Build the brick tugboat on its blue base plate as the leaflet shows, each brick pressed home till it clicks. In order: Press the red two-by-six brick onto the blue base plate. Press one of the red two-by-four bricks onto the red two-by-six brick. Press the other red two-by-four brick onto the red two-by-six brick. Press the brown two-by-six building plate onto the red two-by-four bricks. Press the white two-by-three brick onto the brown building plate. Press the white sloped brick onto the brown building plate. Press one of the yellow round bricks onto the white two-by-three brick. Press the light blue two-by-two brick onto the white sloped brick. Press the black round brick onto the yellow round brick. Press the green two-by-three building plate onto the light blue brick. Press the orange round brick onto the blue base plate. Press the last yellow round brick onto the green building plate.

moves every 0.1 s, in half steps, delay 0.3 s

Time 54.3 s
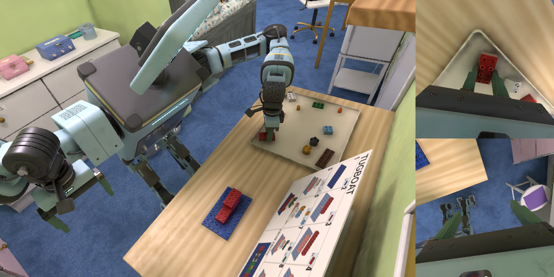C546 R414626321501600500434501425110e342601318 L543677421500600500509500600030e557611496

L486452475499494498500e501466477
L472452452502484499500
L457464426502474499500
L444480405500468500500
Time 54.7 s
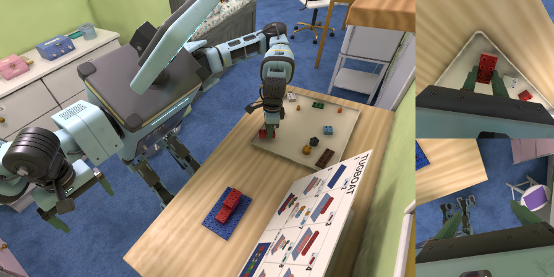C546 R414626321501600500434500425110e342601318 L542670418500600499507501600030e557607494

L439488398498466501500e494470380
L439490398498466501500
L439488398498466501500
L439490398498466501500
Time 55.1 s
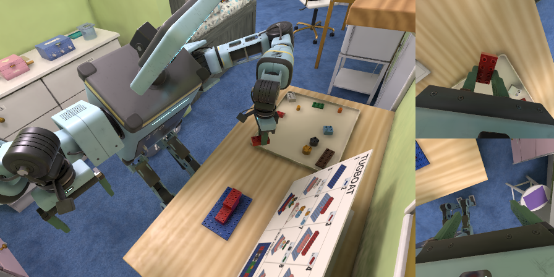C546 R414626321501600500434500425110e342601318 L531664399501600500484500599030e557600471

L439492398500466500500e459484387
L439494398500466500500e450484390
L439494396498466501500
L439496398498466501500
